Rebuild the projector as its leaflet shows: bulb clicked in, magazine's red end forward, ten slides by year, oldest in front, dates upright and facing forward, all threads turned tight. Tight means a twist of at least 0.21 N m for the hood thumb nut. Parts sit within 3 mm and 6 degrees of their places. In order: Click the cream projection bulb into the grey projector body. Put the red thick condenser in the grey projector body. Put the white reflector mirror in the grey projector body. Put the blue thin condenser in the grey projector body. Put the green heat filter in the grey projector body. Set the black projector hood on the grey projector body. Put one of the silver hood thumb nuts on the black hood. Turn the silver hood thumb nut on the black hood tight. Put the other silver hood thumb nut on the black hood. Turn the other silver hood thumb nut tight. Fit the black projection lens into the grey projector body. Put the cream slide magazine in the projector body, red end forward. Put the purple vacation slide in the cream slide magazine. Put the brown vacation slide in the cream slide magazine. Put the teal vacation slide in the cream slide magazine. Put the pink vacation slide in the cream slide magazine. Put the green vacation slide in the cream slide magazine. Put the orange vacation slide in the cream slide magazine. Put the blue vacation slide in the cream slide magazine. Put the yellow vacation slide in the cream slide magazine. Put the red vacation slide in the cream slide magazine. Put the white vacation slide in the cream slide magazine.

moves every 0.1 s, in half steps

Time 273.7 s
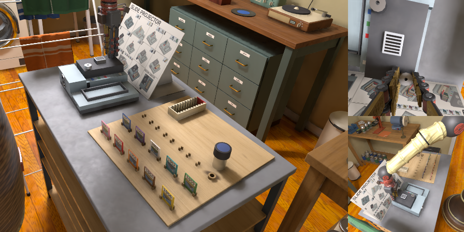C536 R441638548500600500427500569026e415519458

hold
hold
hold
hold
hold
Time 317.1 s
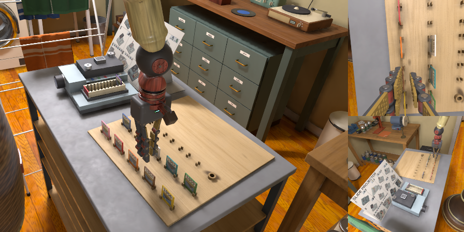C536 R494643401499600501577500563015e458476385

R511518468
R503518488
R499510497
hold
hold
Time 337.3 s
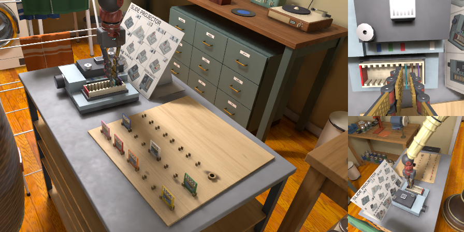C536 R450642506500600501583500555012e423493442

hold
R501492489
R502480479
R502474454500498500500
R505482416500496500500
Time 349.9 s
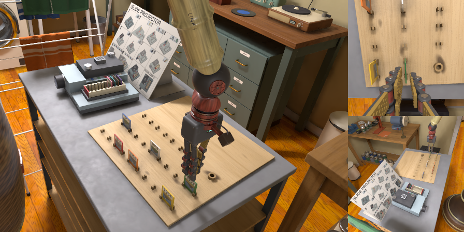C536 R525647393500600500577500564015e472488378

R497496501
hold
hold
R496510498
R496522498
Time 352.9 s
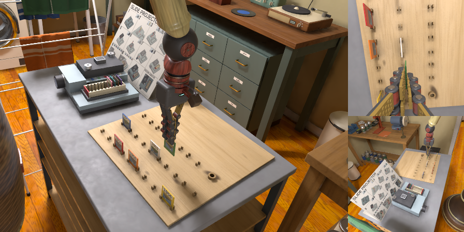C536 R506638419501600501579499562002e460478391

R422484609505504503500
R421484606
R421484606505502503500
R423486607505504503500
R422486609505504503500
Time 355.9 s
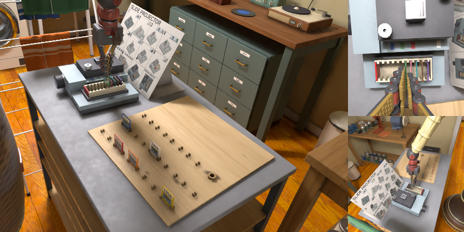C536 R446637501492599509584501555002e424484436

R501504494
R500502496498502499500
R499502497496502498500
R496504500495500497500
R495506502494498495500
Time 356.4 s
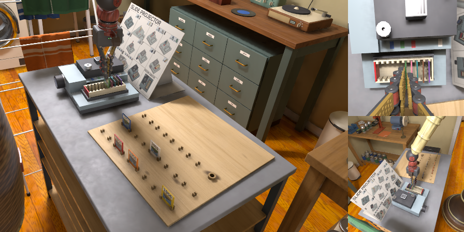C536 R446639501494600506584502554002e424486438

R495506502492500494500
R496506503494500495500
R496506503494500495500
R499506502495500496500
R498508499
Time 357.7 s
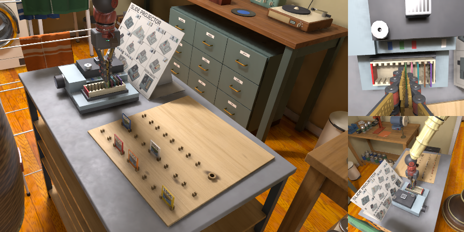C536 R445642502498600500584501555002e421490442

hold
hold
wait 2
R499492497503500499500
R499490497504500497500
R500494496
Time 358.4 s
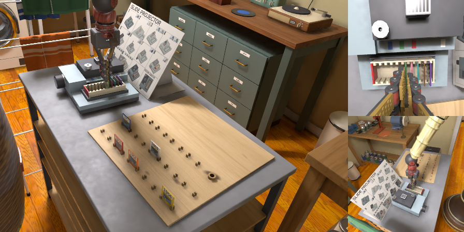C536 R445642502499600501584500555002e421489441

R500500496
hold
hold
hold
R499496497500500500510
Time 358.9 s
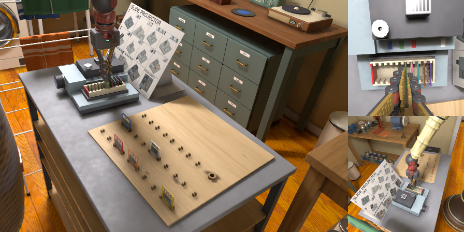C536 R445642502499600502584500555002e421489441

R499496497502500501506
hold
hold
hold
hold
hold
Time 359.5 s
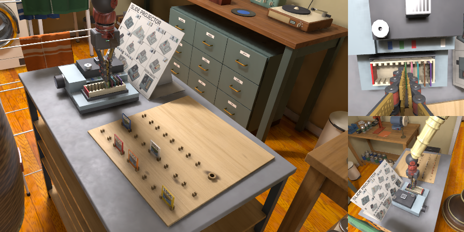C536 R445642502499600502584500555002e421489441

hold
hold
hold
hold
R502488487
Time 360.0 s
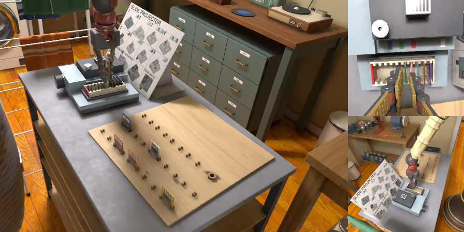C536 R446642502499600502584500555012e421489441

R510474471500498500500
R524472438
R539486401499496497500
R548500374498496499500
R550502371498496499503
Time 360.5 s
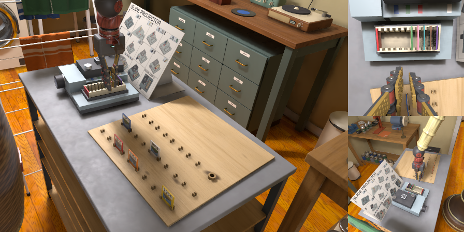C536 R454639480499600502582499557012e427481432

R550502371498496499503
R550504371498494499503
R550504371498494499503
R551504369498494499503
R551502369498496499500
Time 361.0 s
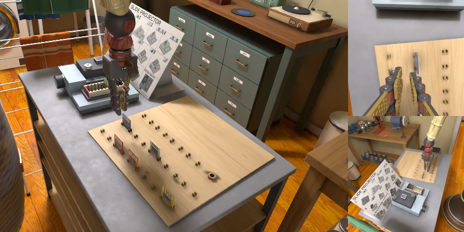C536 R468641448499600502579499561015e439476416

R551502369496496498500
R548504374496496498500
R545502384498496499500
R538504399498496499500
R530506415
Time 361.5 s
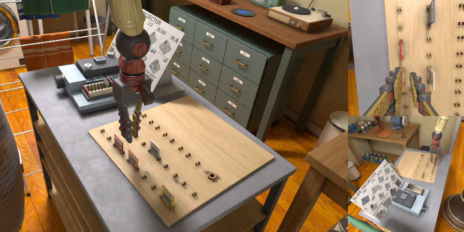C536 R480643418499600502577500563015e450474399

R524512443496498498500
R512518470
R503518490
hold
R500500500
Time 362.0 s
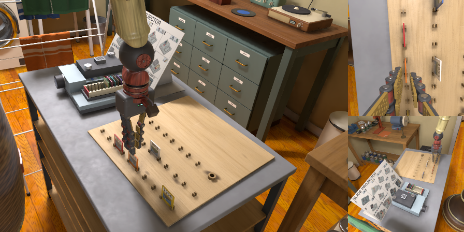C536 R482646413500600500577500564015e454477395

hold
hold
Re513500504
hold
hold
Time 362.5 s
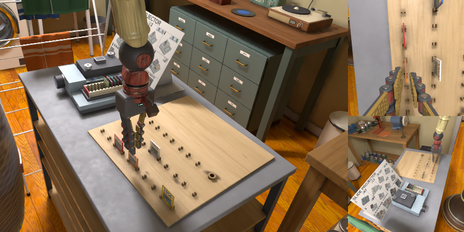C536 R482646413500600500577500564015e455477396

R498512499
R496526498
R496532498
R498524499
R499512497
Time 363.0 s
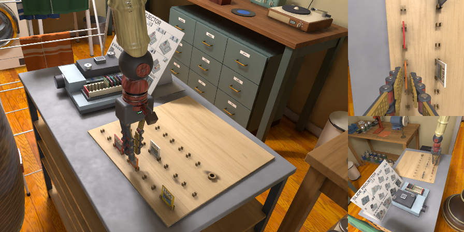C536 R482653413499600500577501564015e458482398

R499502497
hold
R499496497502500501485
hold
hold
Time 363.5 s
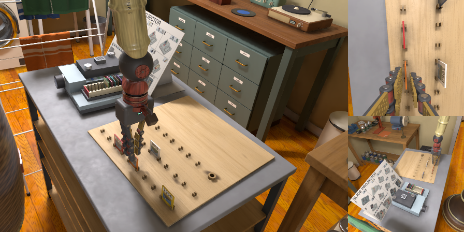C536 R482653413499600501577500564015e458483397

hold
hold
hold
hold
hold
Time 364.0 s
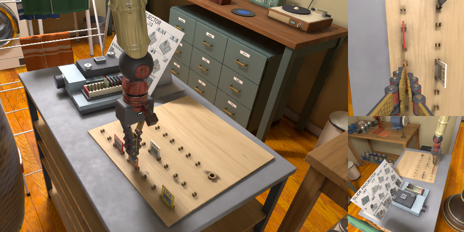C536 R482653413499600501577500564002e458483397

hold
hold
hold
hold
R499468497
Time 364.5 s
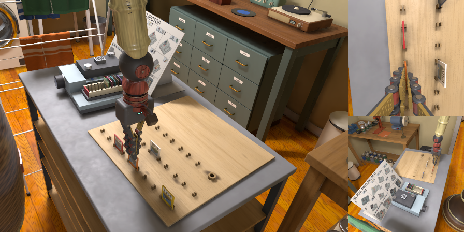C536 R482653413499600501577500564002e458483397

R496438503
R487414527500502500500
R471416555500502500500
R458440591502504501500
R448470615504504502500
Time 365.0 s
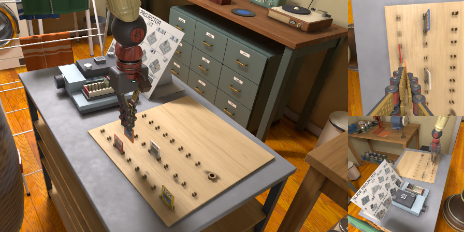C536 R477636424501600501578499562002e446469399

R445488627504506502500
R445490627505506503500
R443488626
R442486623507504504500
R440486622507506504500
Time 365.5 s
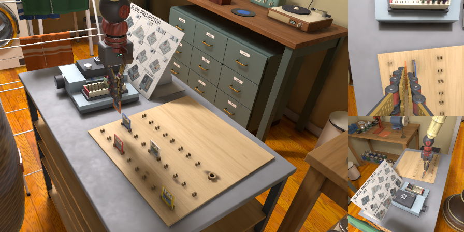C536 R461633460500600504581498559002e433470416

R441486625508506506500
R443488626506504505500
R445490622506502505500
R448490611505502507500
R455492596505504507500
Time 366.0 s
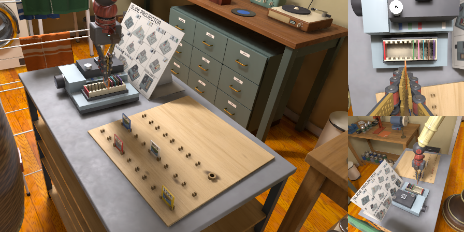C536 R448631488496600507583499556002e423475429

R467500573506502505500
R477510547
R488518521
R495518506502502501500
hold
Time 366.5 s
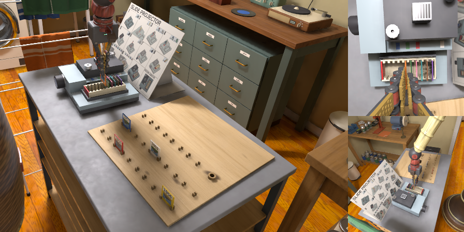C536 R443634499494599509584500555002e421481435

R499502497
R499496497
hold
hold
R499498497502498501500
R500500496
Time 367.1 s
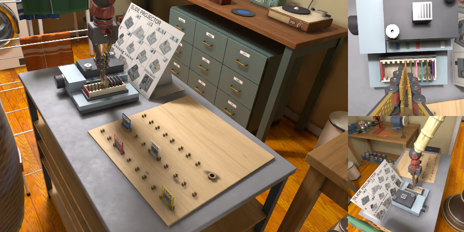C536 R443635499493599510583500555002e422481435

R500504496
R500506496
R500508496
R501506494501500498500
R500504496
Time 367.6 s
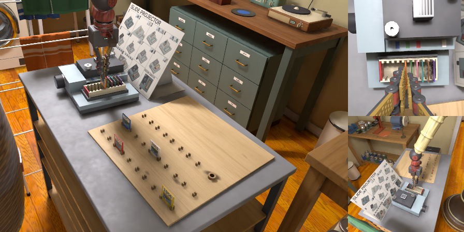C536 R443637499494599510583499556002e422483435

R499502497499500497500
R496504500495500497500
R495506502491500496500
R495508502492500494500
R497506501492500494500
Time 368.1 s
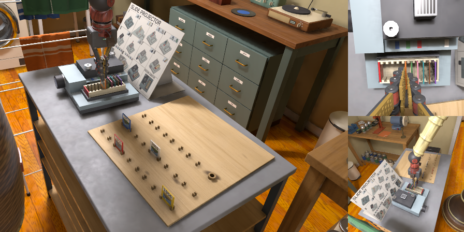C536 R443639499497600505583500556002e421485438

R497506501494500495500
R497506501495500496500
R496508498
R499506497
R500502496
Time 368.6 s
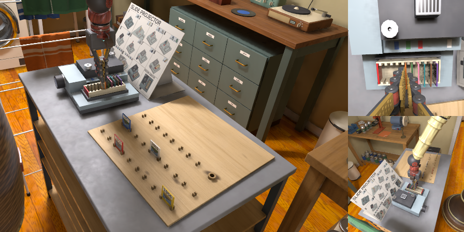C536 R442642500500600502583499555002e419488440

hold
R499496497
hold
R499496497500500500510
R499496497500500500506
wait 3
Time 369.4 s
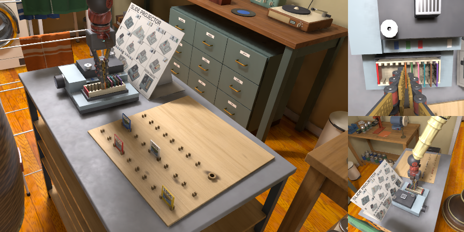C536 R442642500500600502583499555008e420488440

hold
R501494494
R509482482
R522474464500498500500
R543482430500494500500
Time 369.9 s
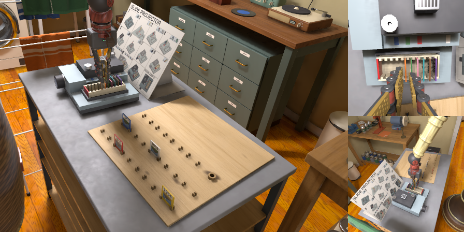C536 R444641498500600502583499556012e421485438

R561498403498492499500
R570508387498492499500
R572508388498492499503
R567506395498492499500
R557508405498494499500
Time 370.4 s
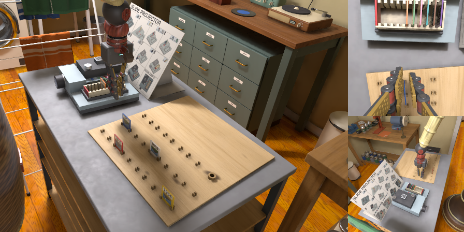C536 R461641473499600501579500561012e433481426

R547508423498494499500
R535512437
R522516464498498499500
R508520484
R502514496
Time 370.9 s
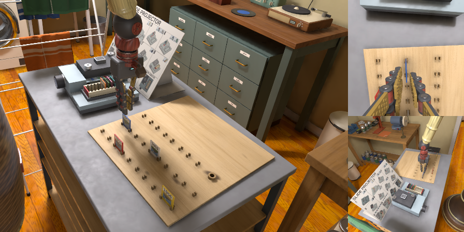C536 R471646458499600500577500564015e441483421

hold
hold
hold
hold
R499498497
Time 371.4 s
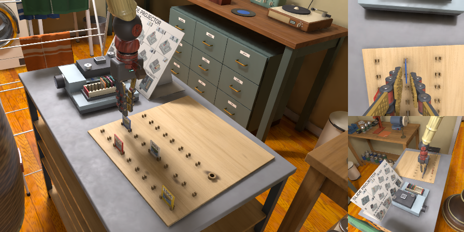C536 R471646458499600500577500564015e441483421

R499512497
R499524497
R499528497
R499522497
R499512497
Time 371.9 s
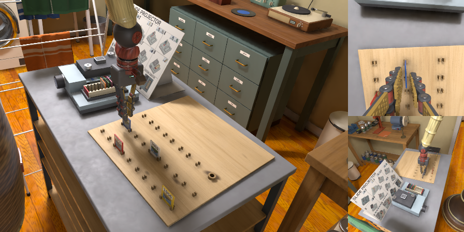C536 R471652458499600500577501564015e443488423

hold
hold
R499494497500500500485
R499496497
hold
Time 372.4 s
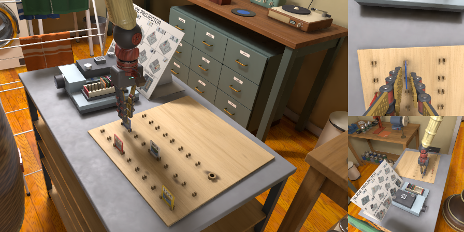C536 R471653458499600500577500564015e443488423

hold
hold
hold
hold
hold
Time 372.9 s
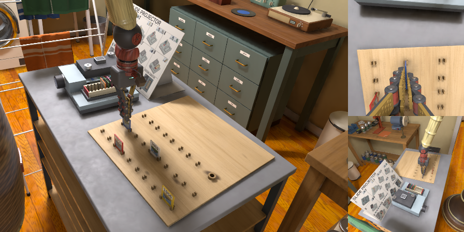C536 R471653458499600500577501564002e443488423

hold
hold
hold
hold
R498472499
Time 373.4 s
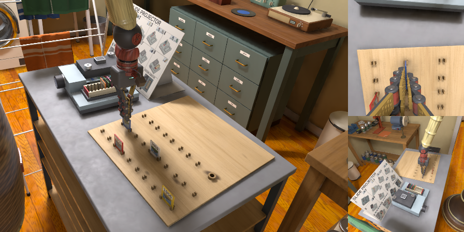C536 R471653458499600500577501564002e443488423

R494448504
R474434530502502501500
R453438555504506502500
R439442579504508502500
R433446587505508503500
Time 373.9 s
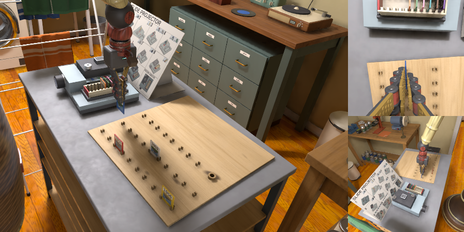C536 R462639468500600502579499561002e433479424

R431450591506506505500
R431452587508506506500
R438452581508506506500
R443458572508506506500
R452478561505504507500
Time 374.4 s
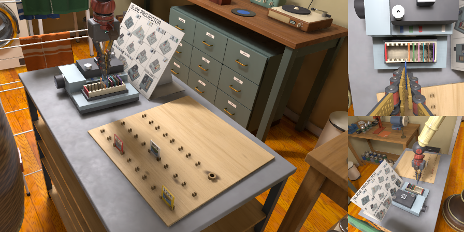C536 R446628490496600507582499557002e421474429

R462502546504504506500
R479524525
R492536507
R499532497
R502520496
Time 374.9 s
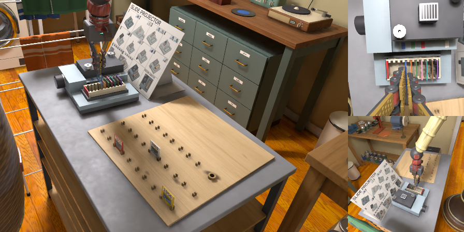C536 R440634497494599508583501555002e420480434

R500506496
hold
hold
hold
hold
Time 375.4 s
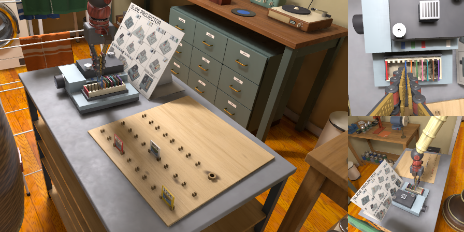C536 R440635497494599509583500555002e420480434

R499500497502500501500
R499502497
R499504497503500499500
R499504497
R498504495
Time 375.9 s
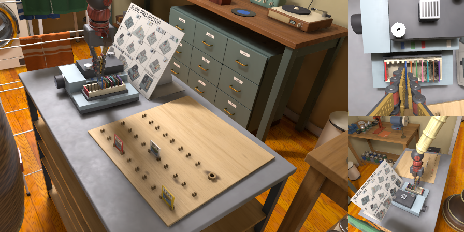C536 R440636497494599510583499555002e420481434

R501504494
R501504494498500499500
R499504497496500498500
R496504500495500497500
R495506502493500496500
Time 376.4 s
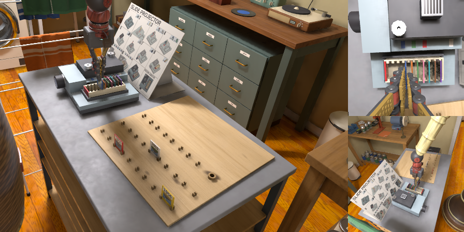C536 R440639497495600507583500555002e420483436

R496506503492500494500
R496506503492500494500
R497506501494500495500
R497506501495500496500
R498508499
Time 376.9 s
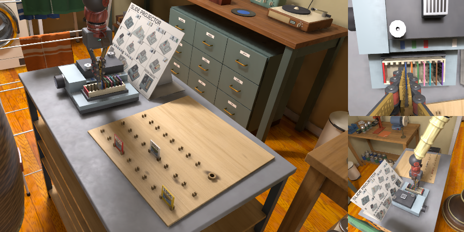C536 R440641498499600501583500555002e418486439

R499506497
R499502497
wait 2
R499496497500500500510
R499496497500500500506
hold
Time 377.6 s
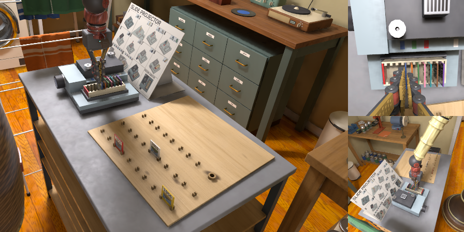C536 R440642498500600501583500555002e418487440

hold
hold
hold
R500496496
R505486485
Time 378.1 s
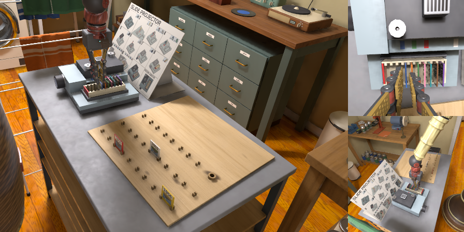C536 R440642498500600501583500555012e418487440

R514474471
R533474441502498501500
R552488407
R563498384500498500500
R568502379498496499503
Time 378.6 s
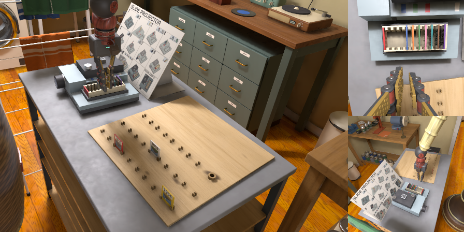C536 R452639478499600502583500556012e425480431

R567502381499496497503
R565502380498496499503
R565500380
R567502381498498499500
R567502381499498497500
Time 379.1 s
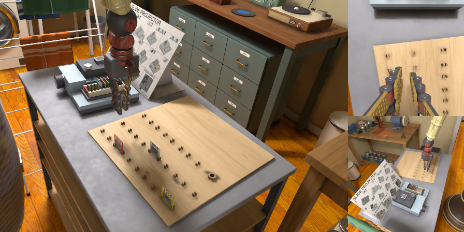C536 R469641448499600502581500559015e439476415

R568502379499496497500
R568502379
R568502379498496499500
R567502381
R569502382496496498500
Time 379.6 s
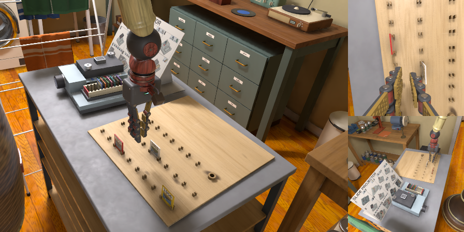C536 R485642421499600502579499561015e452476397

R568502379
R568502379
R565502385498498499500
R561502394498496499500
R554502408
